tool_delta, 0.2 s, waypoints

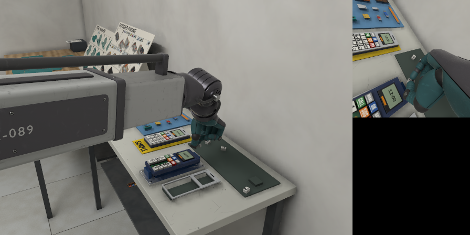R 63 429 713, -17 98 -5, 47 12 88, 0, tips 17 37 104, 19 56 104, 7 34 82, -9 30 74, -17 32 66. Base. Camera 479, 0 43 90, 100 -1 0

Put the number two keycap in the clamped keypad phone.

R506491499506496467500t500500500i500499499m500501502r500500501l500501503 B500500500
